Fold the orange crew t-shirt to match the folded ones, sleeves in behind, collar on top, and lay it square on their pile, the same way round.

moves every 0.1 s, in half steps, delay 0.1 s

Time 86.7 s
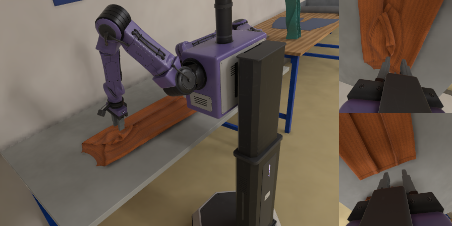C530 R500662609489599512443484581036e588597621 L419662508486598515568521429030e451539460

R488468512 L496472508492500492500
R494484506494502496500
hold
hold
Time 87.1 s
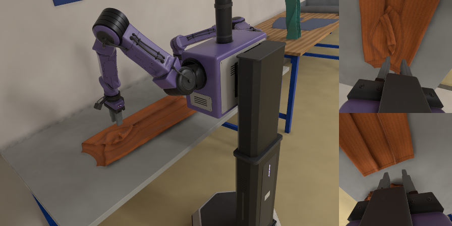C530 R498657611494600506445492583036e584593621 L419658509490599510568514428030e450541454

hold
L492508508496496494490
L487516520489492486482
L477526533483488479500
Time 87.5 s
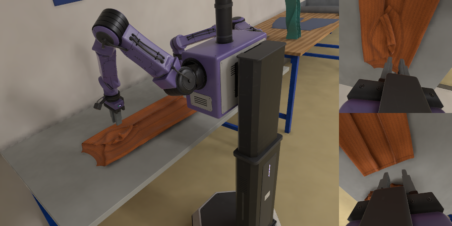C530 R498657611494600506445492583036e583593621 L418658509491599509569512429012e449541454

L471534541479486475495
L468538547475484471500
L468542551473482469495
L468542553475482469500
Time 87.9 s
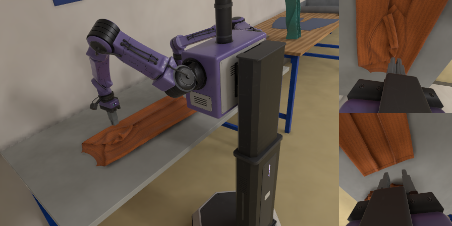C530 R498657611494600506445492583036e584593621 L413665517509599494576489436000e438552468

L472544551477482473500
L476544545483486479500
L479544537487490484500
L485546527
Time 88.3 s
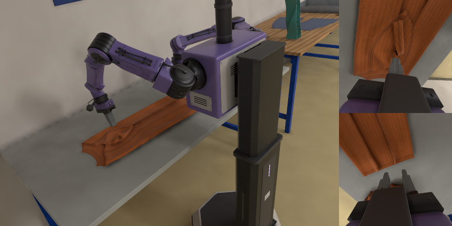C530 R498657611494600506445492583036e584593621 L408671524523596484578472444000e433563479

L487546518
L491548514
L492546512
L494540510
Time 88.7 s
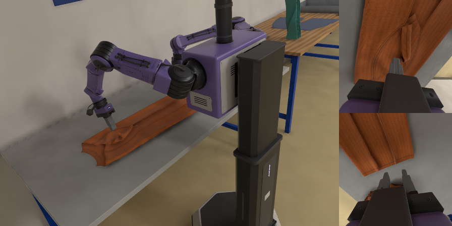C530 R498657611494600506445492583036e584593621 L406680528526595482578469446000e431573487

L498532508
L504520502
L510508496
L519502485
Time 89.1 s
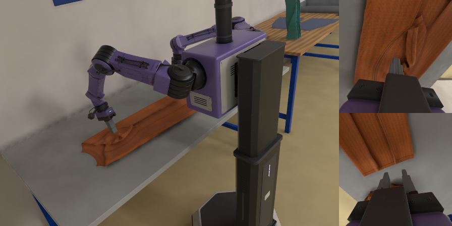C530 R498657611494600506445492583036e583593621 L407684529525595482578469446000e431576489

L527500477
L535500471
L541500466
L541498466
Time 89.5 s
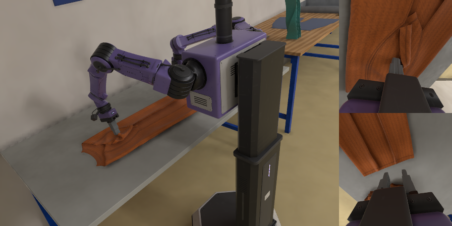C530 R498657611494600506445492583036e583593621 L412684525525595483579470446000e431572486

L543500466
L539500467
L539502469
L537502469e501484476
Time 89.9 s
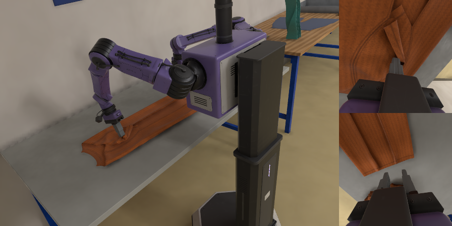C530 R498657611494600506445492583036e583593621 L418684519525595483579470446000e432567482

L537502469e501486478
L537502469
L537502469
L537502473
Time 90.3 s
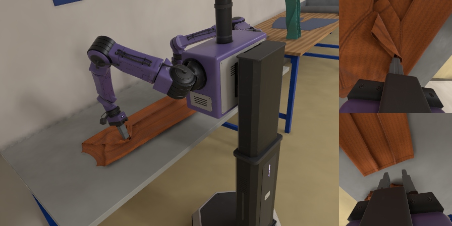C530 R498657611494600506445492583036e583593621 L425685514525595483579470446000e432565479

L537500475
L537488479502500504500
L539474483504500508510
L540452489509500516508
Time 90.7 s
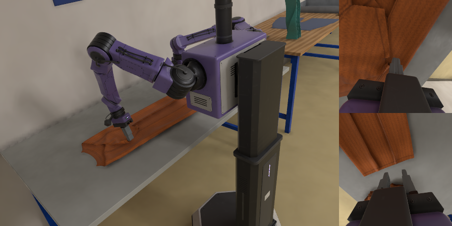C530 R498657611494600506445492583036e583593621 L431684510523596484579472446009e435560477

L542438492509502520500
L536434497509502520504
L530442499509500518500
L518462499
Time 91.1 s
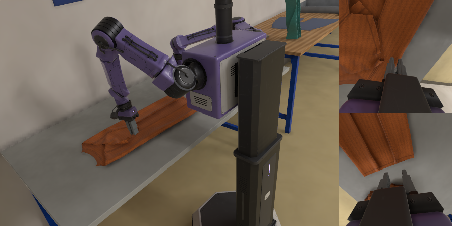C530 R498657611494600506445492583036e583593621 L437673509512599489581484444010e444547475

L508482500502500506500
hold
hold
hold
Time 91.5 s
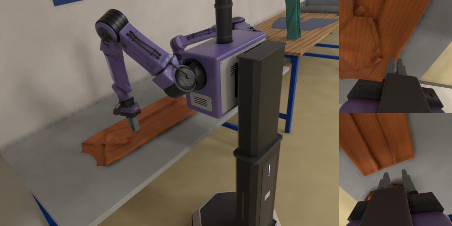C530 R498657611494600506445492583036e583593621 L438671509509599490582487444010e447544474

hold
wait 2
R496502504500506500500 L512498512500494500503
R492504508500512500500 L523496523502490502506
R488504510498518498500 L537494539502484504500
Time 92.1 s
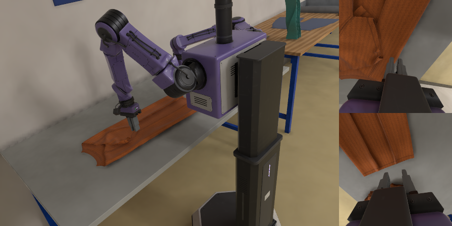C530 R498657611494600506446492583036e583593621 L438671510510599490582487444013e447544475

R489506514498522498503 L546492548504480504503
R485506517496526498500 L554492554504476506500
R483508519496530498500e480504499 L558490560504474506500
R481508519496532498500 L562490566504472506500
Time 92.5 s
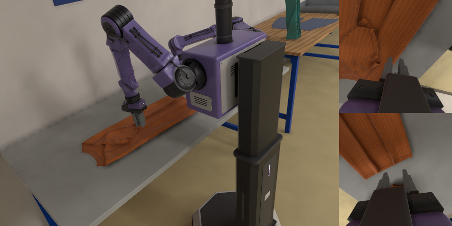C530 R495658613496600505458494590039e580593621 L447670518507599493589490455019e453541484

R481508519496534498500 L567488572504470506505
R481510519496536498500 L571490573504468506500
R479510519496536498500 L573490575504468506500
R481510519496536498500 L575490575504468506500
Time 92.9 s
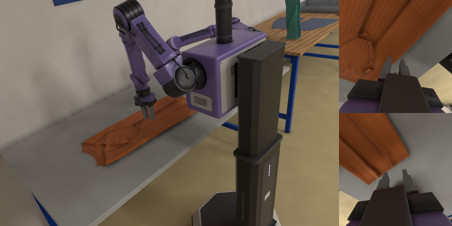C530 R492660617498600503477497597039e575593620 L458668530504600496596495471024e464539495

R481510519496536500500e478504497 L575490577504468504504
R483510517498536500500e480504497 L575492575504466504500
R485512515498536500500e480506497 L573492573504466504500
R486512512498534500500e482502497 L570494567504468502500
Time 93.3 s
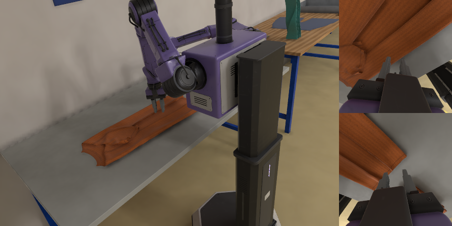C530 R489661619499600501495499600039e572593620 L468667541502600498599498488028e473538501

R488512508498532500500e486502497 L564496562504472502500
R492508506500522500500e492502498 L544498542502480500500e513508518
L523498521502490500503e474508505
Le442508494
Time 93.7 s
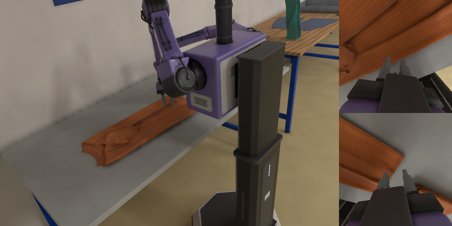C530 R487663621500600500514500599039e570594619 L480666552500600500600500506028e481540507

Le434512488
R500500498 Le431516484
R500500498500502500500 L504500506500498500500e438520490
R500506500500512500500 L523502523500488500500e472520507
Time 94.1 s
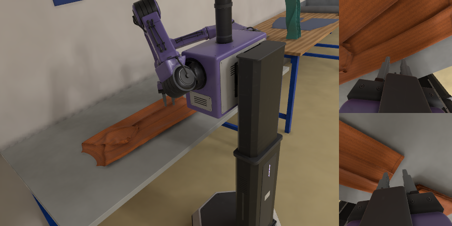C530 R487663621500600501515499599039e570594619 L480666552500600500600500506031e470542505

R498510502500520500500 L543504540500480500500e503520528
R496516504500528500500 L560506554500472500503e532520543
R496516504500532500500 L568508560500470500504
R496520504500534500500 L572512561500468500500
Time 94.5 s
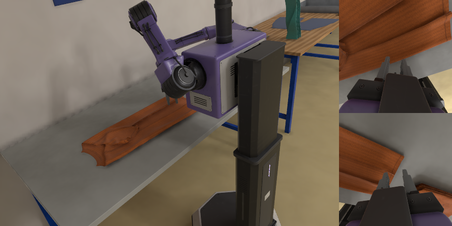C530 R487665621500600501524499597039e569594619 L485666557500600500599500515034e470545509

R496518502500530500500 L568512558500470500500e542530545
R498512502500520500500 L547510538500478498500e499532528
R498506500 L527504519e456534512
R498502500500504500500 Le428536499
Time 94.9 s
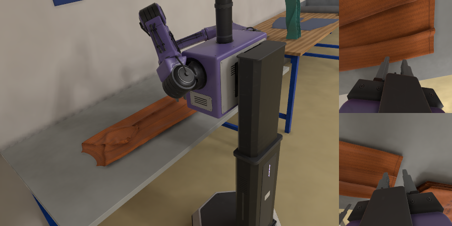C530 R486668622500600500541500591039e567594619 L497668567500600499595501532035e477549516

Le418544495
L498500500502500500500e414552491
R500504500500506500500 L512504514502494500500e444550504
R498510502500516500500 L537512533502482500503e489546524
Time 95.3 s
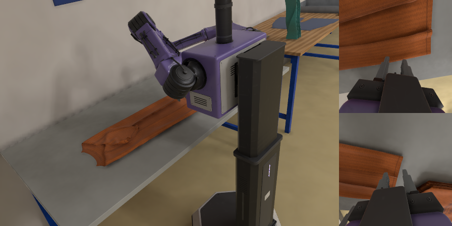C530 R486668622500600500542500591039e567594619 L497668568501600500594500534035e462558516

R498518502500526500500 L556518548500474500500e528542543
R498522502500530500500 L566522554500470500500e550536550
R498524502500530502500 L566522552500470500500e556532546
R498524502500528502500 L562522548500472500500e552536542
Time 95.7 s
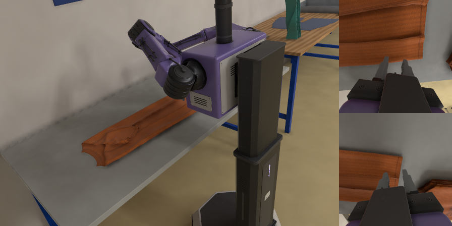C530 R485671622500600500555499584039e566595618 L506671575500600500588500547038e468565523

R498524500500524500500 L554524542502474500500e537542535
R498524500500522500500 L547524536502476500500e525546529
R498526500500518500500 L537524529502480500500e517544523
R498526500500514500500 L531524521500482500500e515540519
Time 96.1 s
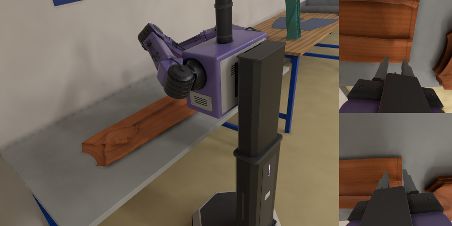C530 R485675623500600500566500575039e565596618 L515675582500600500580500560038e473572529

R498526500500512500500 L523524515500486500500e506534512
R498528498500508500500 L514526509502490500500e504532512
R498530498500506500500 L510530506502492500500e502532510
R498530498500504500500 L506532504502492500500e502532510
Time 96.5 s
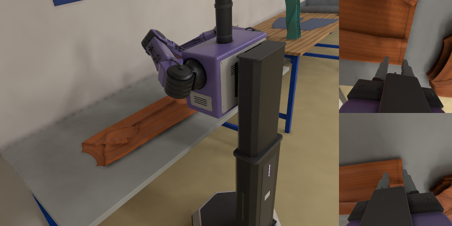C530 R485680623500600500571500571039e564598618 L519679585500600500575500566038e475578531

R500530500500504500500 L506530502e498530506
R500524500 L504526502500496500500e496528504
R500518498 L504518502e494524502
L502510500500498500500e496516502
